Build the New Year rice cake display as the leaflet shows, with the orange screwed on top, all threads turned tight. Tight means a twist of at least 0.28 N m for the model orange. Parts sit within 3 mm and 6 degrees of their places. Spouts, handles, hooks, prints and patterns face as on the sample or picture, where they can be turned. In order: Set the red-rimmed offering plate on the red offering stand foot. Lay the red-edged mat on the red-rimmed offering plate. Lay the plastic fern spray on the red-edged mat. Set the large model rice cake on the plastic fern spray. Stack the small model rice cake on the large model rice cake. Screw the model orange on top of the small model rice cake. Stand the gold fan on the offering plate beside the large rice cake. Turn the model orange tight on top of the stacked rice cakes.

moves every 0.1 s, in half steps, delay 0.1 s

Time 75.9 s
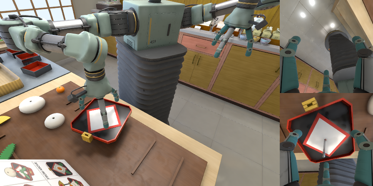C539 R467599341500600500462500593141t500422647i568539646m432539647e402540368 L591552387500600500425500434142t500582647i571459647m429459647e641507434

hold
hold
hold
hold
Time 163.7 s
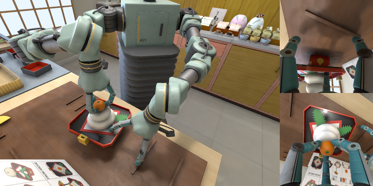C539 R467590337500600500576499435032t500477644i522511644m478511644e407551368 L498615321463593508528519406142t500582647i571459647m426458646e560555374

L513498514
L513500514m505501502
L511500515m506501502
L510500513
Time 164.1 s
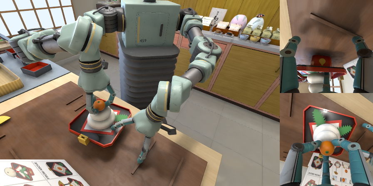C539 R467590337500600500576499435032t500478644i523511644m478511644e407551367 L500615322463593508528519406142t500582647i571459647m427458646e564554373

L509500515
L509500515m506501502
L509500515
L509500514m506501502
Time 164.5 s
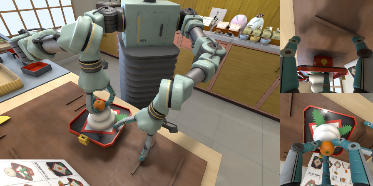C539 R467590337500600500576499435032t500478644i523511644m478511644e407551367 L501615324463592508528519406142t500582647i571459647m428459646e568554373

Lm506501502
L503500507
hold
hold
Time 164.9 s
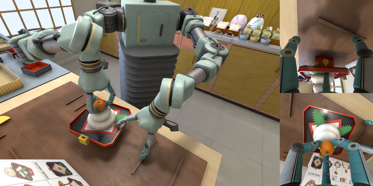C539 R467590337500600500576499435032t500478644i523511644m478511644e407551367 L502615326463592508528519406142t500582647i571459647m430459647e571555374

Lm503501501
hold
R499524503 L503494501
R499528503 L506488504m503500501
L506482499499498498500
L502480495499494498500m501500500
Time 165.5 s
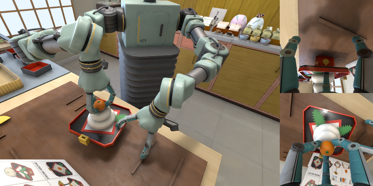C539 R467590337500600500576499435032t500478644i523511644m479511644e407551368 L502614326463592508528519406142t500582647i571459647m431460647e571554374

L492482484500486500500m497500499
L481486473500478500500
L470492470500472500500
L461498472500470500500
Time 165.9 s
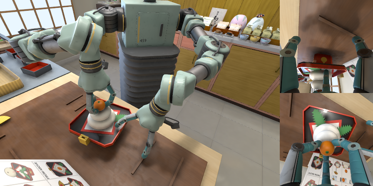C539 R467590337501600499576499435032t500478644i523511644m479511644e407551368 L502612324463593505533519408142t500582647i571459647m430460647e570553373

L463502482500472500500
L469506490498478501500
L481508498
L491512500
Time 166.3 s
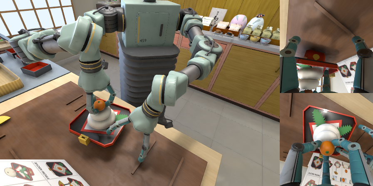C539 R467590337501600499576499435032t500478644i523511644m479511644e407551368 L496612320463593500547519414142t500582647i571459647m430460647e564553373

L498514501500498500500
L501516502
L503512501
hold
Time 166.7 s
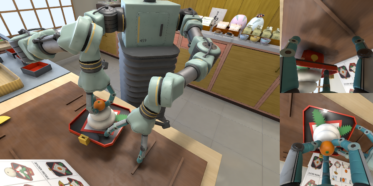C539 R467590337501600499576499435032t500478644i523511644m479511644e407551368 L495614320462593498550519415142t500582647i571459647m430460647e563555374

L503502501
L504502505
L507500506
L510500508500502500500
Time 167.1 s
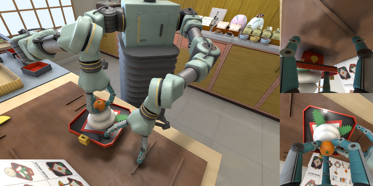C539 R467590337501600499576499435032t500478644i523511644m479511644e407551368 L495615320462593498550519415142t500582647i571459647m428459646e564555374

L512500508500506500500m502500501
L513500505500510500500m503500501
L513500505500512500500m504500502
L512500503500514500500m505500502
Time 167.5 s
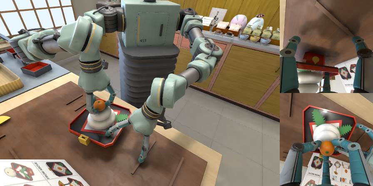C539 R467590337501600499576499435032t500478644i523511644m479511644e407551368 L496615321462592499548519414142t500582647i571459647m426459645e566555374

L512500503500514500500m506500502
L512500503501514497500m507500502
L512500503501512497500
L512500503499512498500m507501502
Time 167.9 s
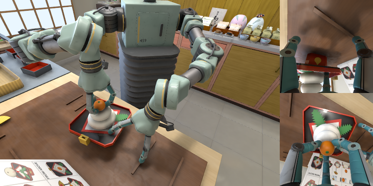C539 R467590337501600499576499435032t500478644i523511644m479511644e407551368 L498615322462592502541519411142t500582647i571459647m427458646e567555374

L508500503500510500500
Lm507501503
hold
R497528503 Lm507502503
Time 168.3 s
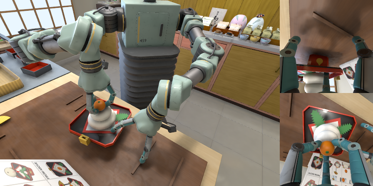C539 R467590337501600499576499435032t500478644i523511644m479512644e407551368 L500615322462592504536519409142t500582647i571459647m428458646e567555374

hold
hold
R497520503t500521490i472485485m527485484 L501502502
R497510503t500505498i492496498m507496498
R499504503t500499500i500500501m500500501
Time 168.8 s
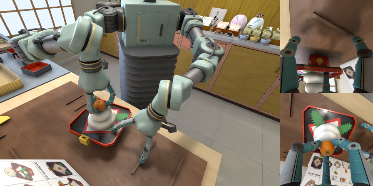C539 R467590337501600499576499435032t500478644i523511644m479512644e407551368 L500615322462592504536519409142t500582647i571459647m429458647e567555374

R499500503t500498500i501500500m499500500 Lm506503502
R500496504t500497500i502501500m498501500
R500490504500494500500t500494501i503502500m495503500
R502490504500480500500t500483502i512509501m485509501
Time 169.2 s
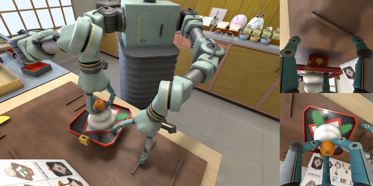C539 R467590337500600501576500435038t500475644i526513645m477513645e407551367 L500615321461592505536520409142t500582647i571459647m429457646e567555374

R502492504500458500500t500476502i520513501m479512501 L503500505m506504503
R503494503500424500500t500471502i524515501m476514501 Lm506504503
R503496503500396500500t500472500i524515500m476514500 Lm506504503
R503496503500376500500t500479500i518511500m481511500
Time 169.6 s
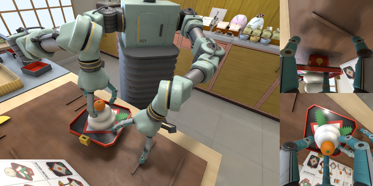C539 R467589337500600501587500450083t500451647i544524647m458524647e407549367 L500615322461592505536519409142t500582647i571459647m429458646e568555374

R503496503500366500500t500488500 Lm506504503
R503496503500362500500
R503496503500360500500t500498500 Lm506505502
R503496503500360500500
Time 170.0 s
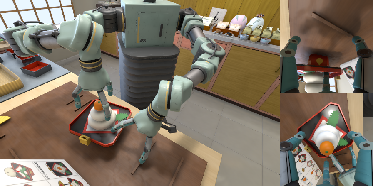C539 R467589337500600501598500519125t500430647i561535647m439535647e406544368 L500615322461592505536519409142t500582647i571459647m429458647e568555374

R503496501500362500500
R503496503500370500500
R503498503500382500500 Lm506504503
R503498503499404498500
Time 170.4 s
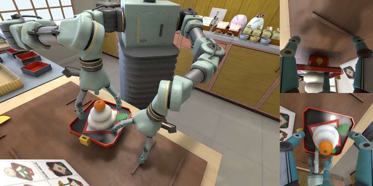C539 R467589337500600501557500582126t500429647i561535647m439535647e405539368 L500615322461592505535519409142t500582647i571459647m429459646e568555374

R503498501499426498500
R501500502500454500500
R501502502
R502508504
